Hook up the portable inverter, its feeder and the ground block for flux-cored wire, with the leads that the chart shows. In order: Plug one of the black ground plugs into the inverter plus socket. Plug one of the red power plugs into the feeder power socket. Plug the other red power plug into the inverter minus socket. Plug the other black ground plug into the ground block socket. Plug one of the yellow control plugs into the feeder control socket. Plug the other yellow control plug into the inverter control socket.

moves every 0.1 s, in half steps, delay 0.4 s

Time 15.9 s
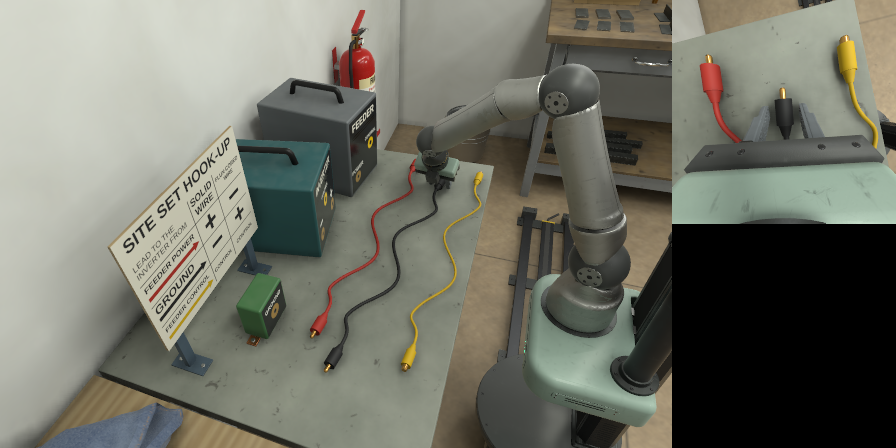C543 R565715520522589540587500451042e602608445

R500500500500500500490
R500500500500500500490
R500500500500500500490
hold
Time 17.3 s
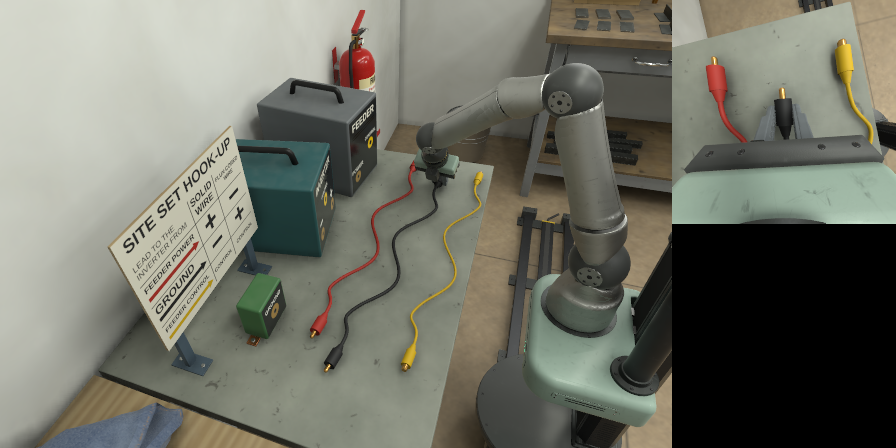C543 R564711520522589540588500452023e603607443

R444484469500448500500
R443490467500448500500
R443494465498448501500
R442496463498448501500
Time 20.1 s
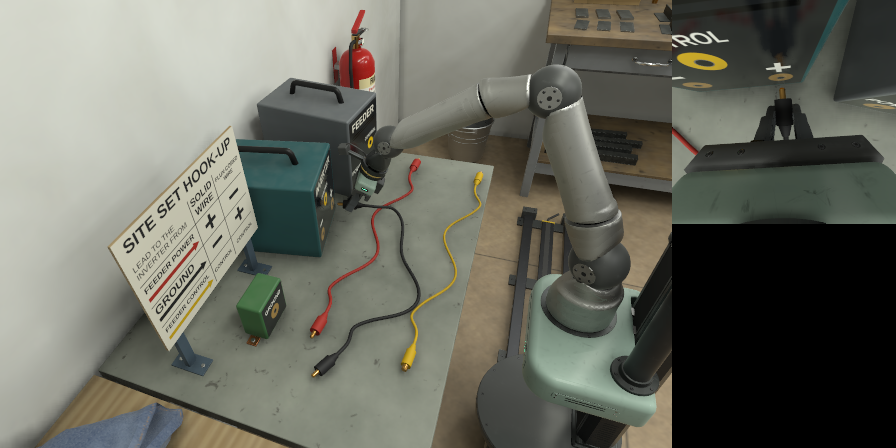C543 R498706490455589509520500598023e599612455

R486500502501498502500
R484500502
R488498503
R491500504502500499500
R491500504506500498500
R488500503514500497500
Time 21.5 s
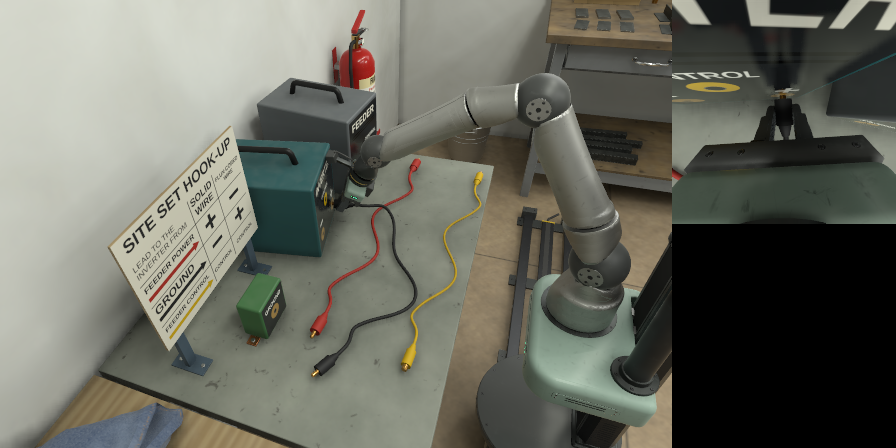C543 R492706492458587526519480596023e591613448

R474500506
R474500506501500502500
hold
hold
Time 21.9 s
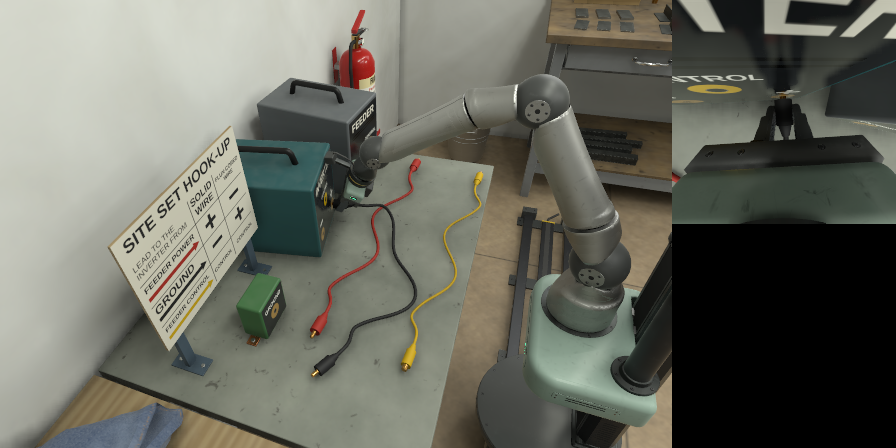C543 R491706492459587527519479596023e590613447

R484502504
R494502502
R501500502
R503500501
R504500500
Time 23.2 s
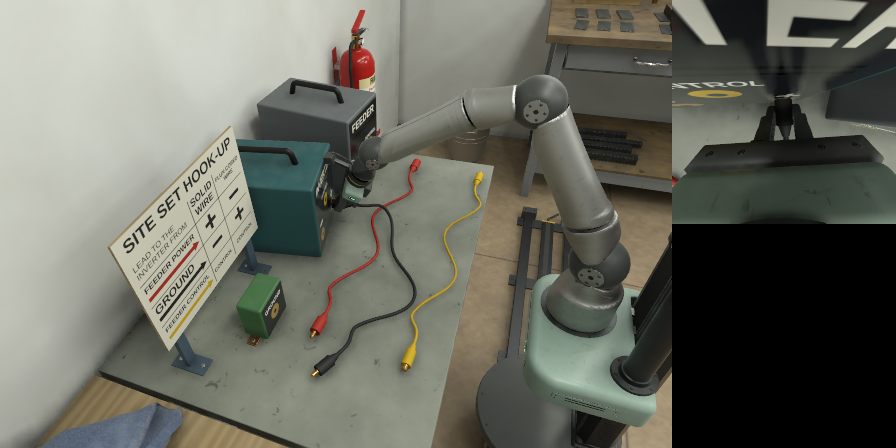C543 R491706492458587527519479596038e590613447

R510484498
R521468498500502500500
R537458500498512501500
R547458504496524500500
R554468515496538500500
R553482528496548500500
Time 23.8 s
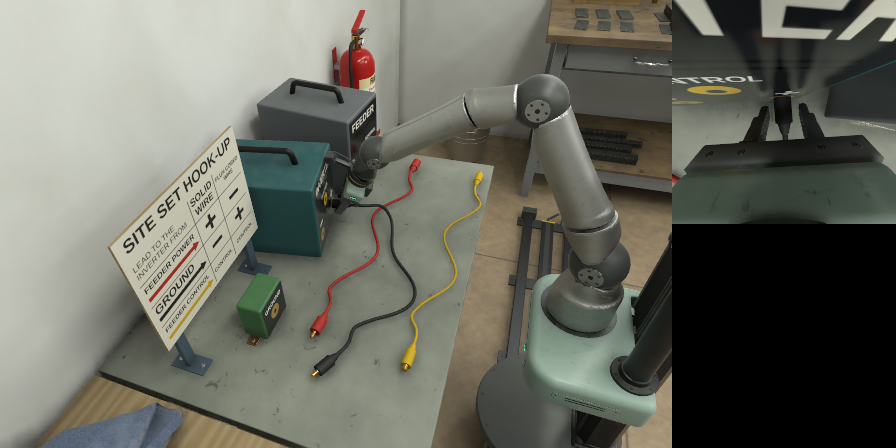C543 R492704492458587527519479596042e592612447

R549492536494552502500
R549494540494552502500
R548498543494552502500
R546500544497552503500
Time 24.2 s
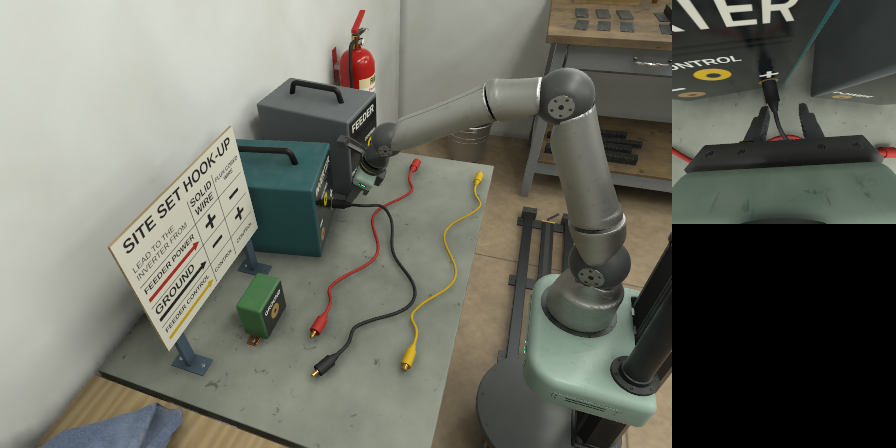C543 R502696493463587532536481591042e599608441

R546500544497552503500
R545502542495552504500
R546502544498552505500
R543502543498552505500
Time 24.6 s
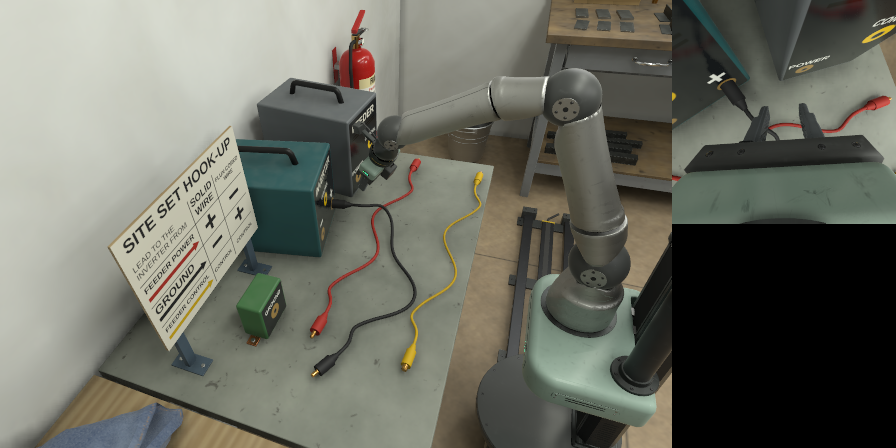C543 R513694502476588541569486571042e599607438

R543502543498552505500
R544502545500552504500
R545502542500552506500e490510517
R545502540500552506500
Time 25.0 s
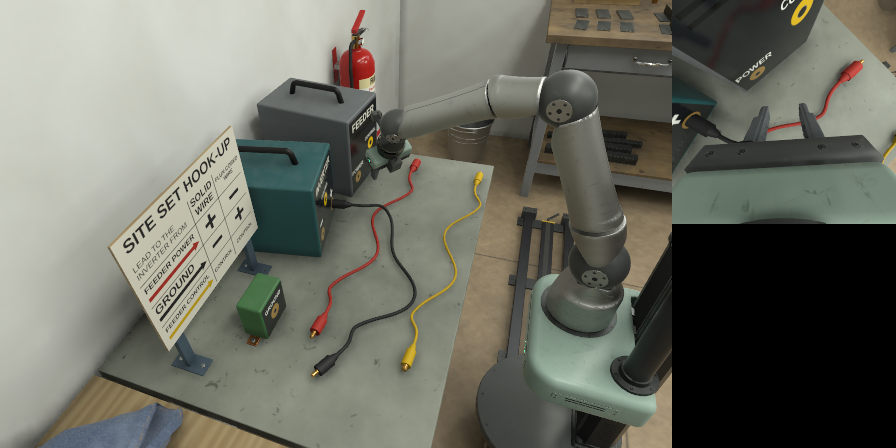C543 R523695512491589545592490538042e598607438

R545502542500552504500
R541504542502550504500
R539508542502540504500
R534512540502530504500
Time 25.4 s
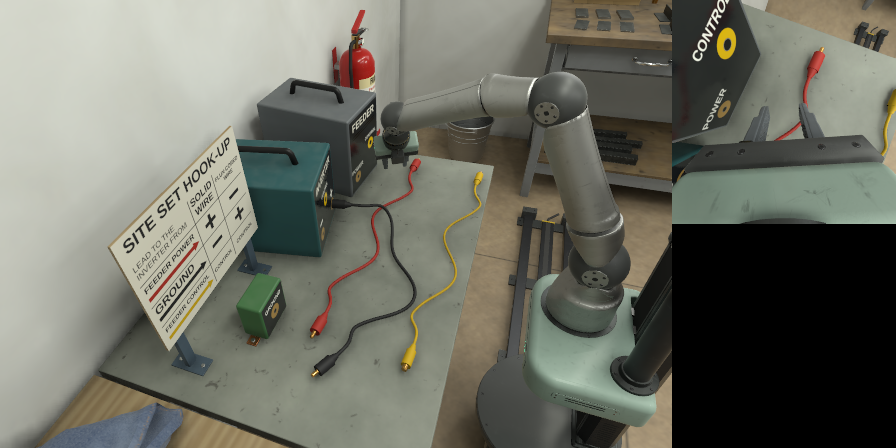C543 R533695521505589545600495498042e595609441

R522518532501518502500
R510522520
R505516511
R504508505
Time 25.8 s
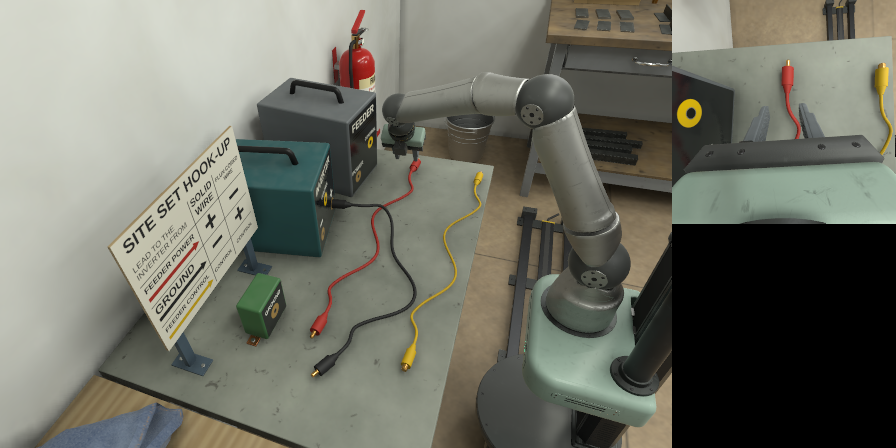C543 R542696530518589541593499463042e591612445

hold
hold
R500500500
hold
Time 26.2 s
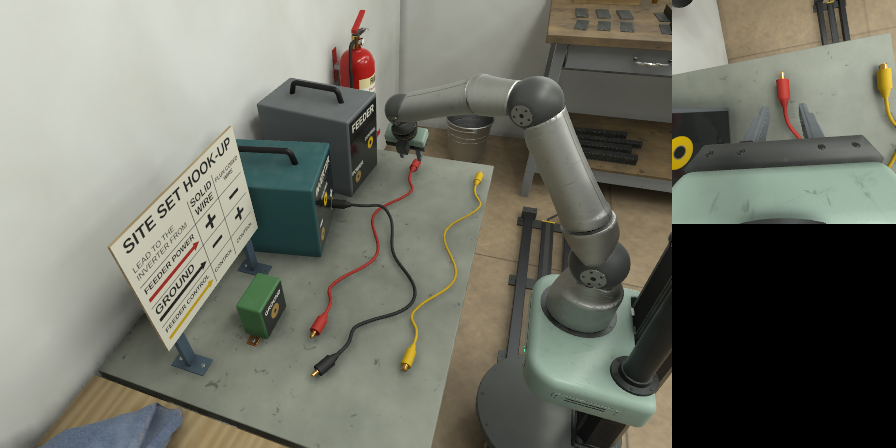C543 R545700535520589540589500455042e589614449

R501502502
R504514509
R508526519
R514542529
R516552534
R515548531
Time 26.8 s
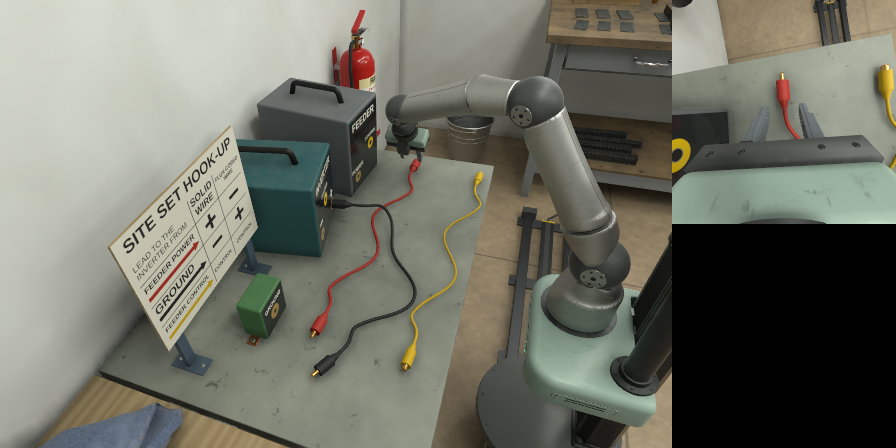C543 R546701536520589540590500456042e589614449

R511536521
R505522511
R502514506
R501506502
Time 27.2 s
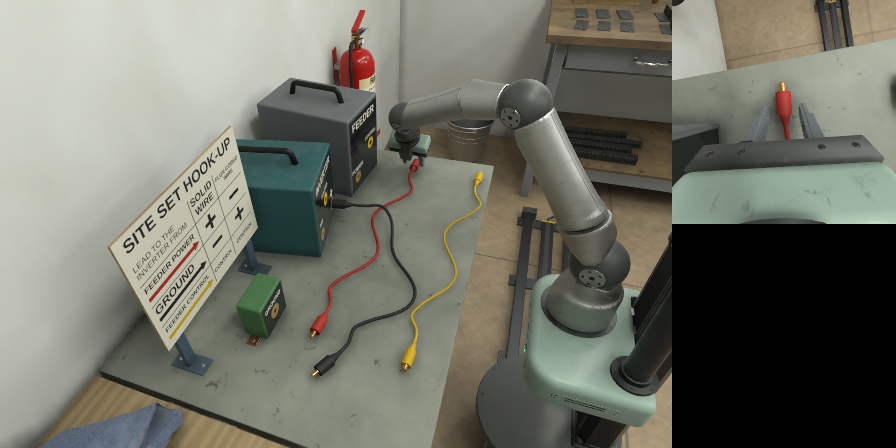C543 R549710542521589540589499455042e586618453

hold
R500500500
R500500500501500502460
R500500500500500500460
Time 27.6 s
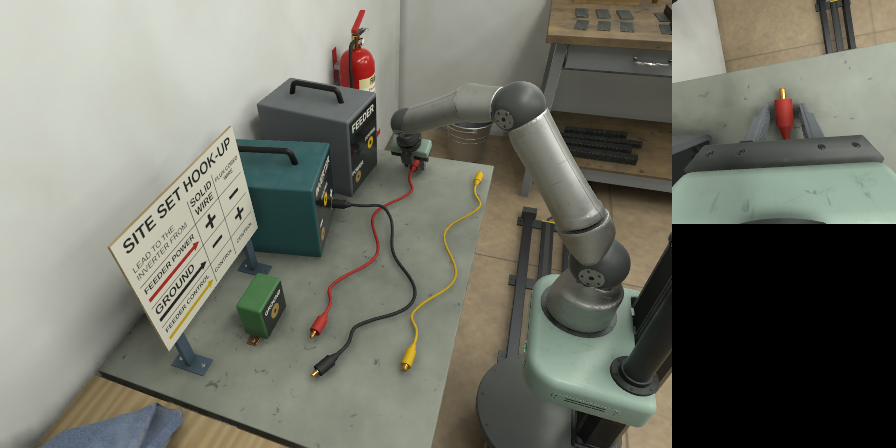C543 R550715545520589540590499455042e585620456

R500498500500500500467
hold
hold
R500500500
hold
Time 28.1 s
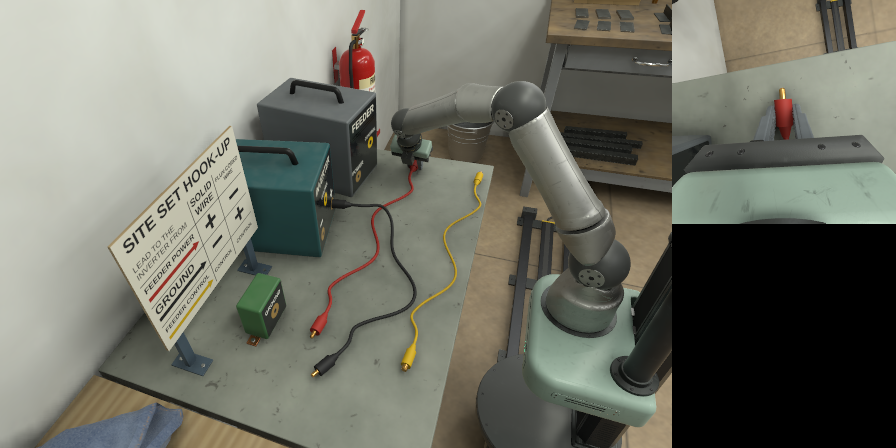C543 R550715545520589540590500455023e585620456

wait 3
R499482498
R496464495502496499500
R494454490502484499500
R489454485500470500500
R484454476498458501500
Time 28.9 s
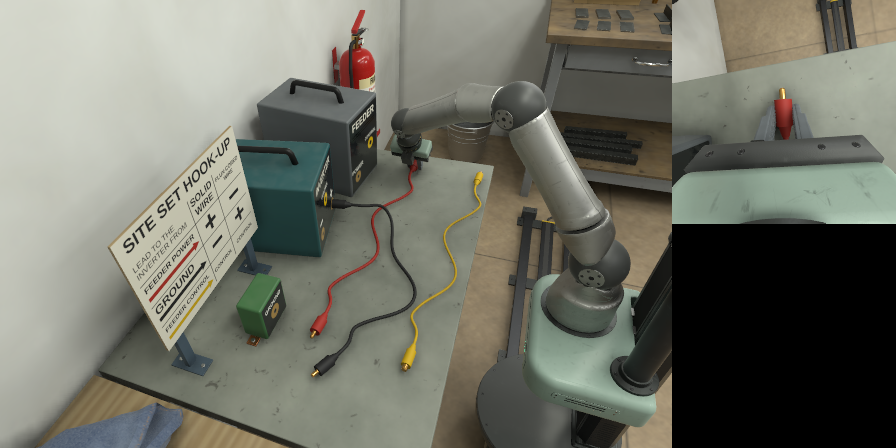C543 R550715545520589540590500456023e585620456

R478460468498450501500
R474470459500448500500
R471480451500448500500
R471488449500448500500
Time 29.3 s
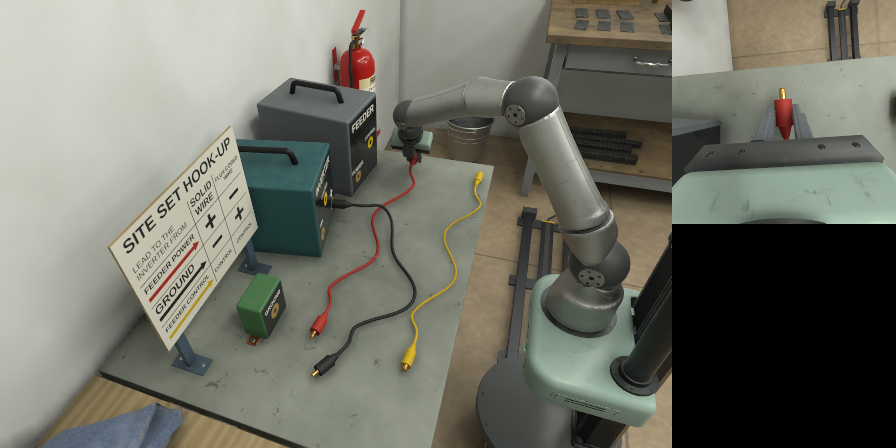C543 R548706543515589543594500467023e590615452

R470492448498448501500
R469498446497448499500
R469500446500448500500
R467502446500448500500
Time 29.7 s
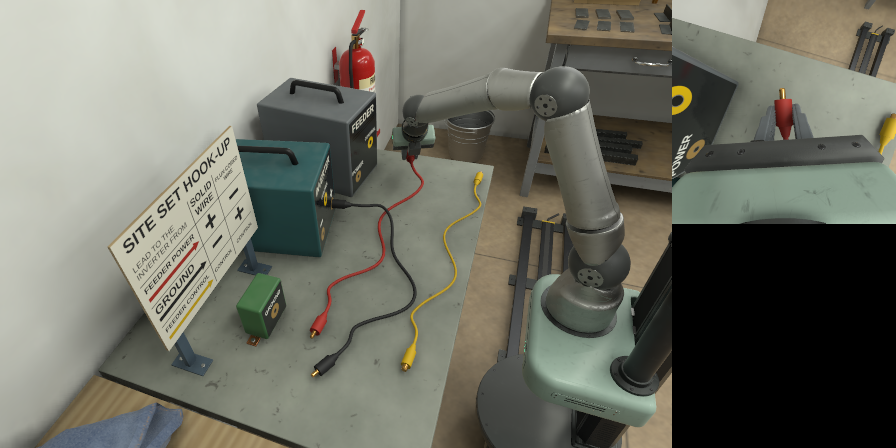C543 R543699534497589545600500506023e600609446

R466504449498448501500
R463510452498448501500
R462516459500448500500
R459524480500454500500
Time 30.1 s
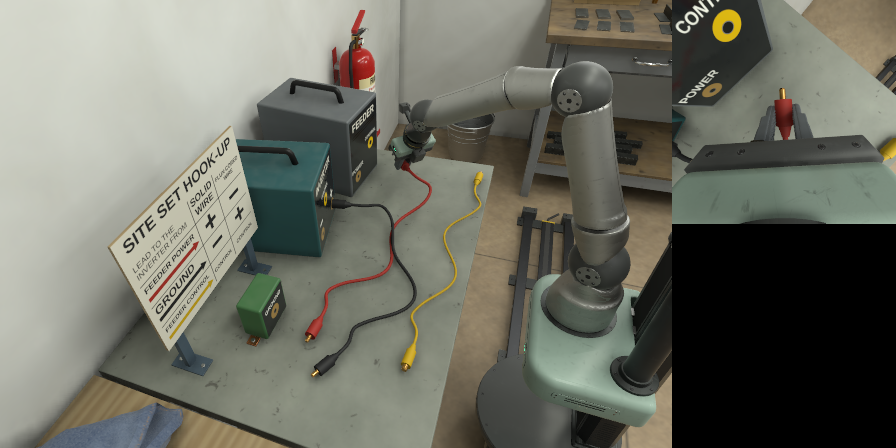C543 R536698522480589541589500545023e607606442

R462526503500462500500e491518551
R462522513500476500500e486520551
R462514518500490500500
R469508515
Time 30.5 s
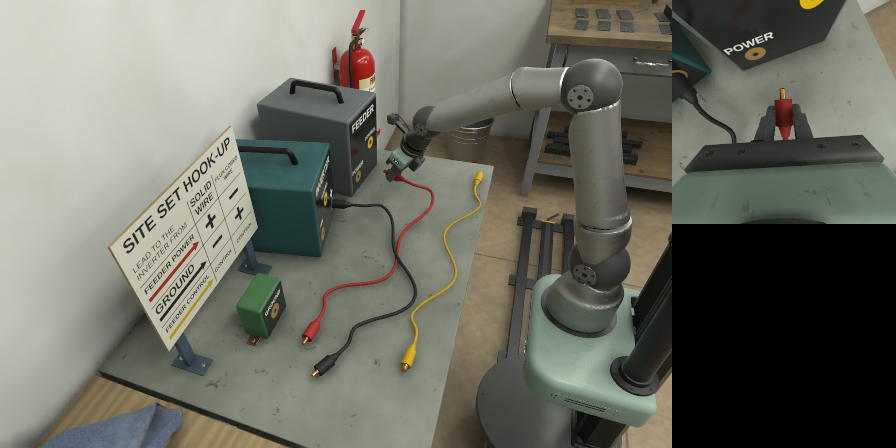C543 R528701512466589529565500576023e609605443

R479504513
R489500509
R491500504
hold
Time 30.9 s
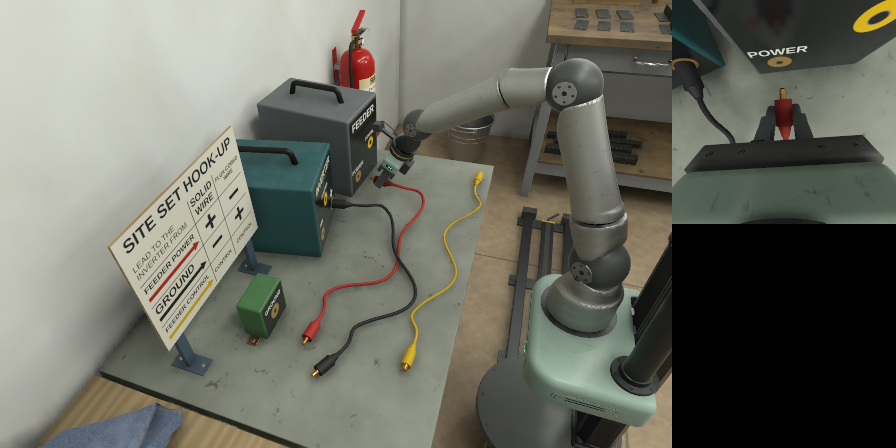C543 R519705514461589522549500587023e606609453

R498498501
hold
hold
hold
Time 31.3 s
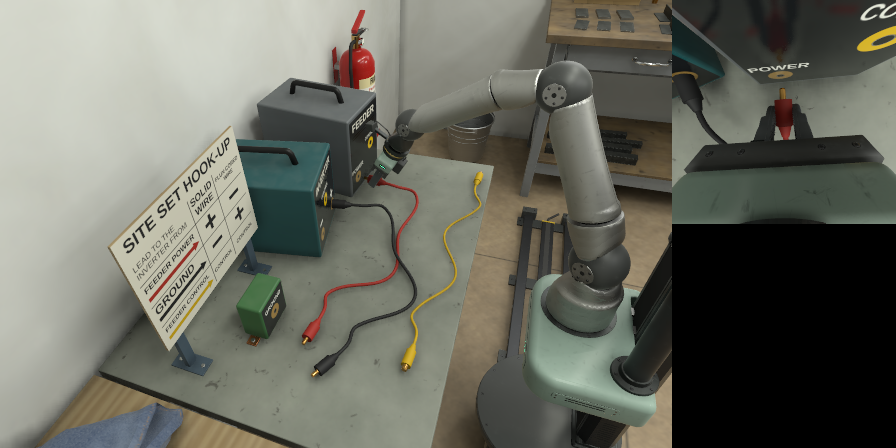C543 R516706516461589522549500587023e603611455

R494500502500498500500
R488500507500496500500
R487500510
R490498506
R489498505498500501500
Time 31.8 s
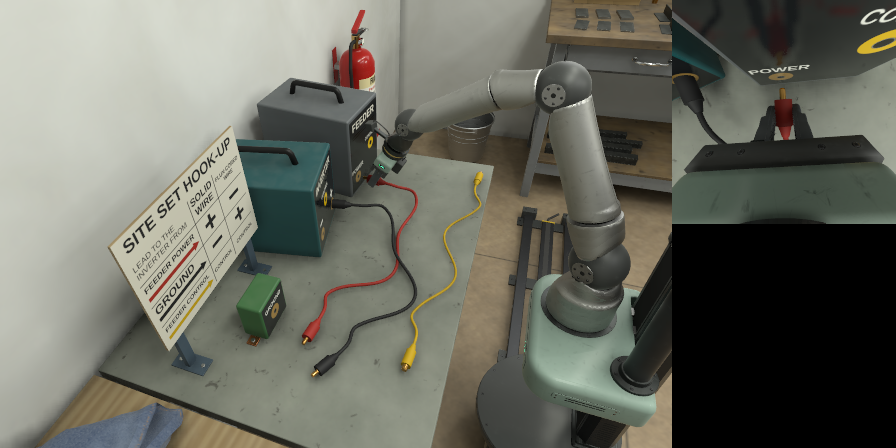C543 R516706516461589522549500587023e603611455

R491500504494500502500
R492500506488500507500
R490500506480500510500
R487500505479500513500
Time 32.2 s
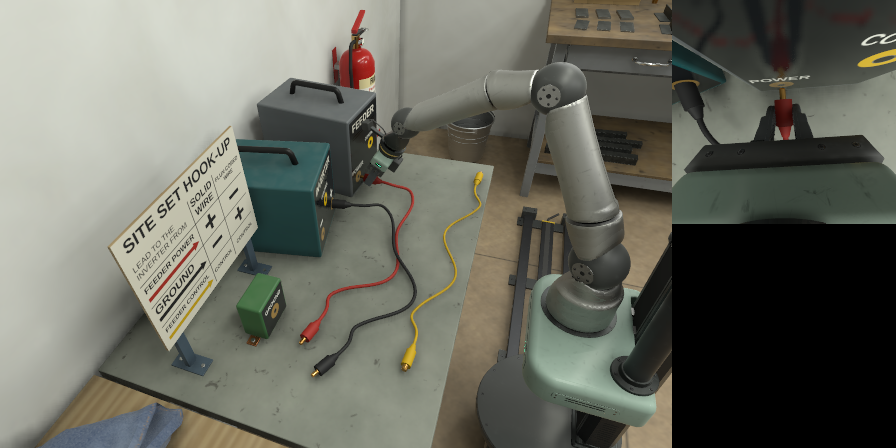C543 R513706517460589522548500588023e602612457

R488498507481500512500
R490498506489500509500
hold
hold
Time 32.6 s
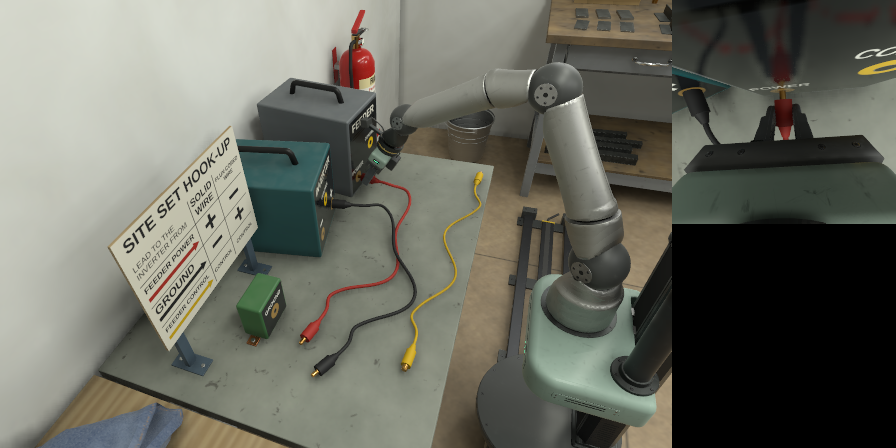C543 R511706518457589513547510588023e603615462

R490498506
R482498509
R477498514
R474498515
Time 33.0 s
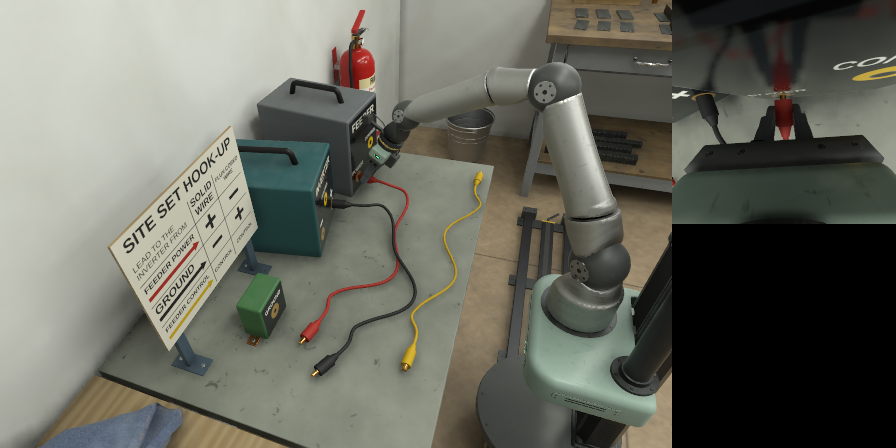C543 R510706519452587504546521586023e605617468

hold
hold
R490498506
R497500503
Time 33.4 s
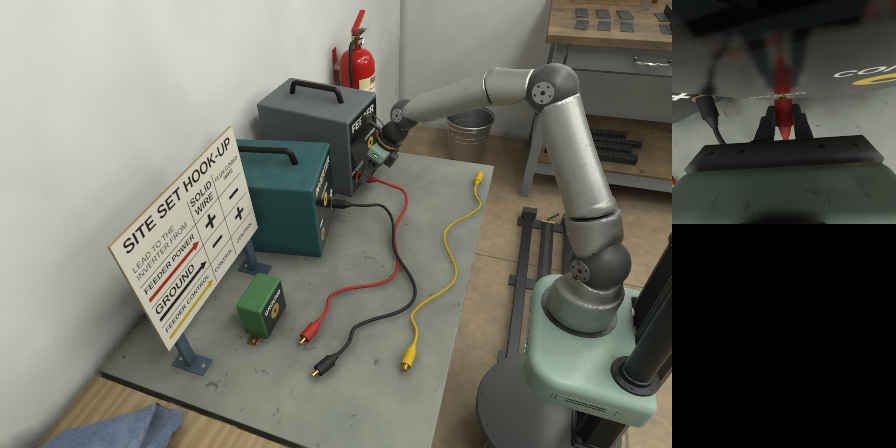C543 R509706519453588504546521586023e603618468

R502498499
R506498498
hold
hold
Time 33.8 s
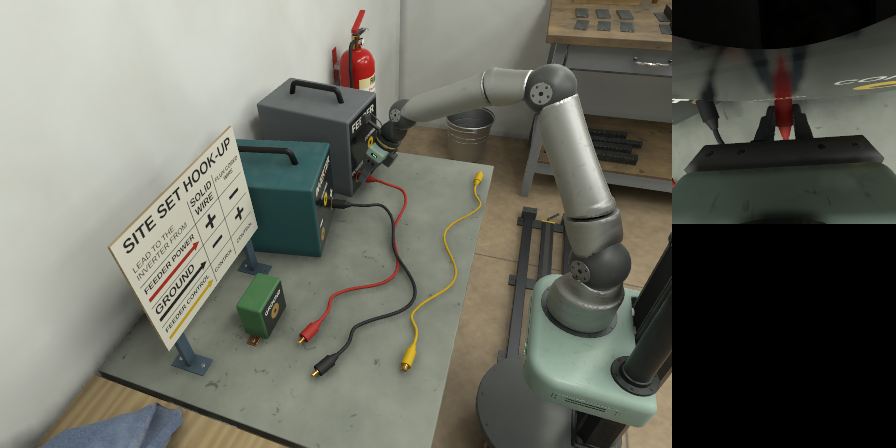C543 R509706519452588504546521586023e603618468

R506498498499500498519
hold
hold
hold
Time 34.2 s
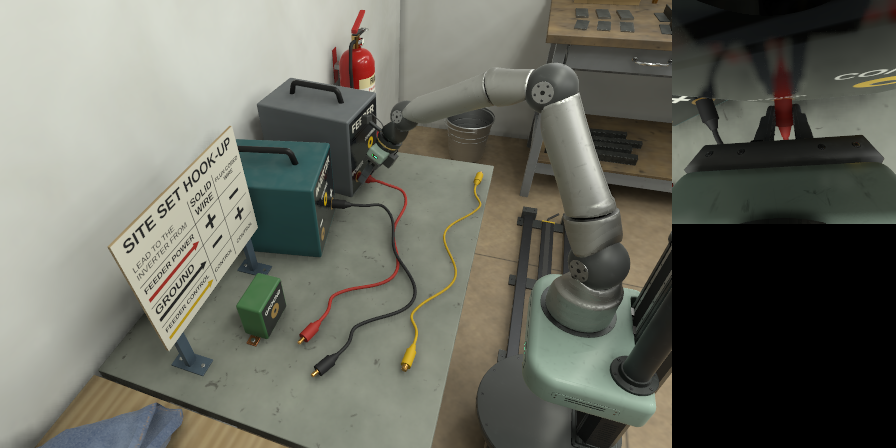C543 R508706519451587505546521586023e604617468

hold
hold
R508484494
R518468486
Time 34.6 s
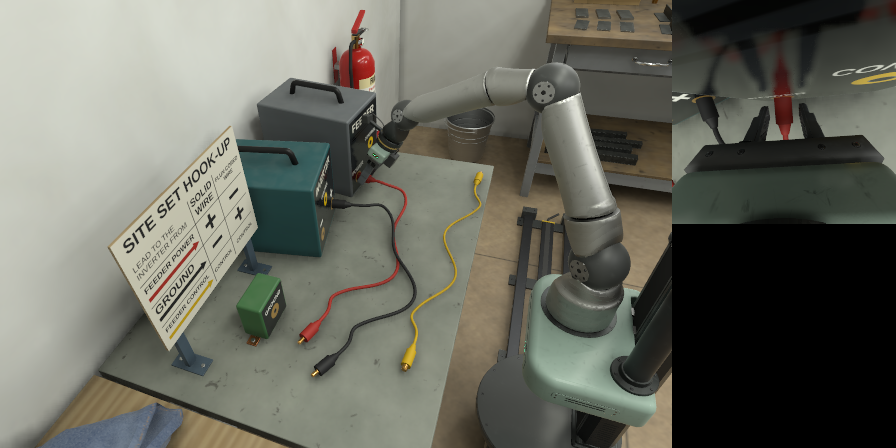C543 R509706519452587505547521586042e604617468

R526456470502496499500
R527456450502490499500
R510466418502478499500
R483482390504466498500
R467494377506458498500
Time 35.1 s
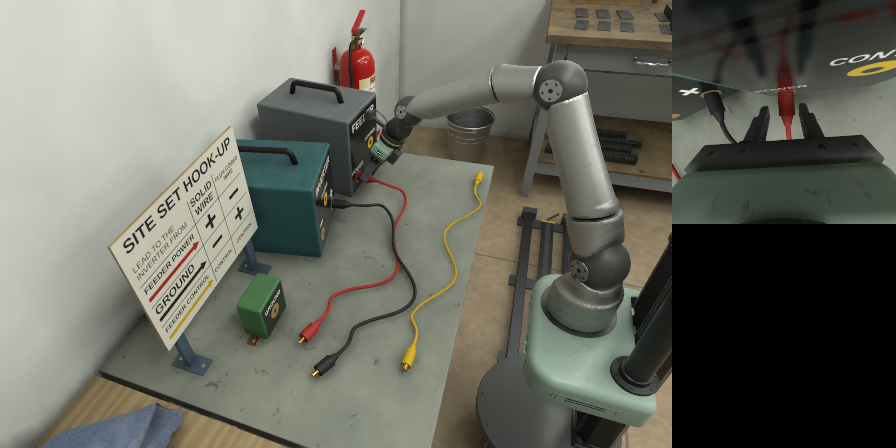C543 R511702518452587505547521586042e606615465

R463496377506456498500
R459498379506454498500
R459500379506454500500
R458502381506456500500
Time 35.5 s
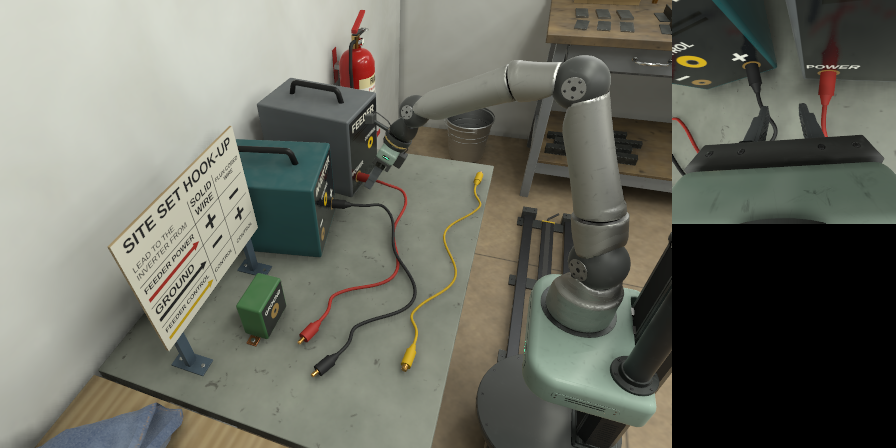C543 R512695497452588498528518594042e611609455

R458502381506456500500
R458502381505456502500e471510503
R458500381505456502500e466512505
R458502381505456502500
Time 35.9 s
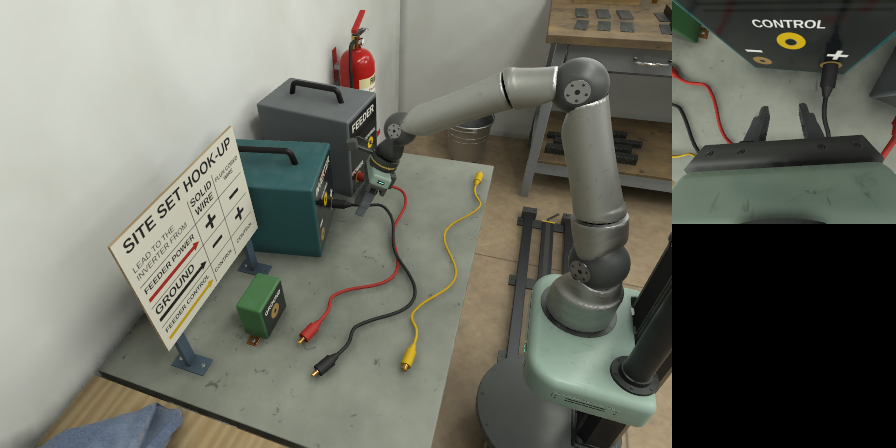C543 R503694470456589486494513599042e608608450

R455504380506456504500
R458504381504456505500
R458506381504456505500
R457510384504456505500
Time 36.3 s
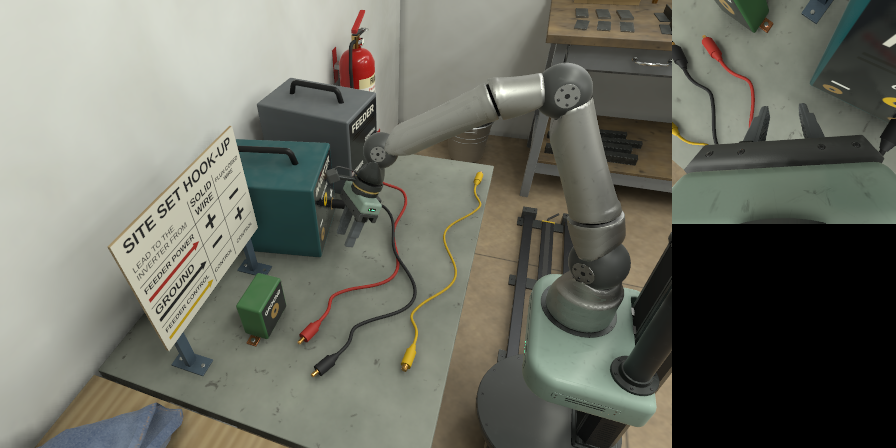C543 R493695443462589476461508592042e601610450

R456516388504460505500
R465528415502474504500
R475538443501486502500
R482536471
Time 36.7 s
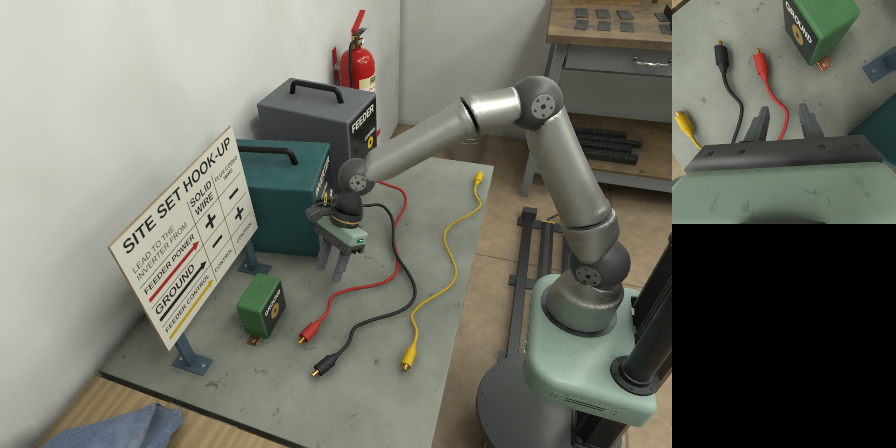C543 R484696417469589468432503573042e589615449

R489528483
R495518493
R497510499
R500504500
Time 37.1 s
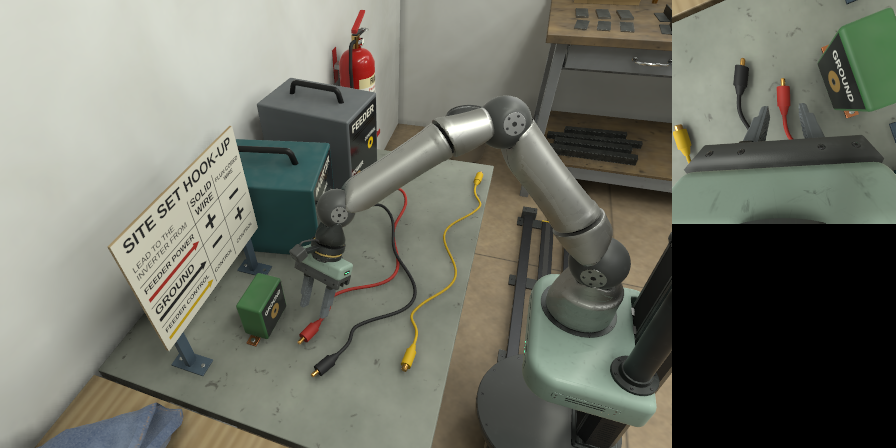C543 R476703400473589464420500560042e575622447

hold
hold
hold
hold
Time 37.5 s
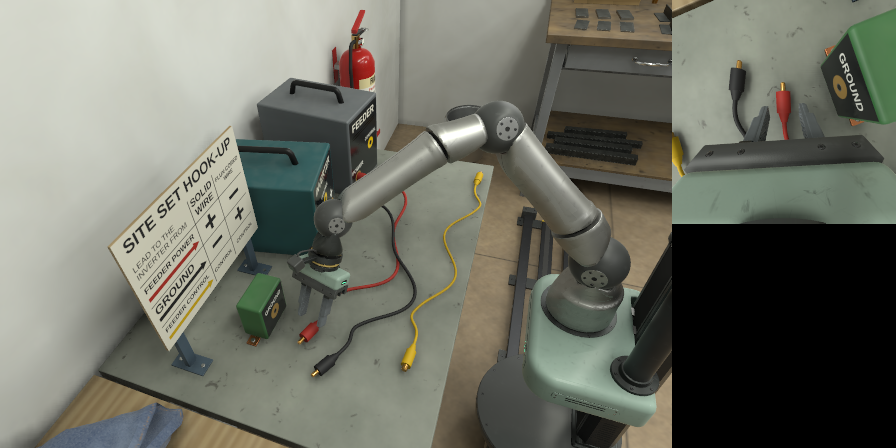C543 R475706398473589464420500560042e572624446

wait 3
R497506499
R496516495500502500500
R494526490500506500500
R492532486500506500500
R492530490500504500500
R493522494
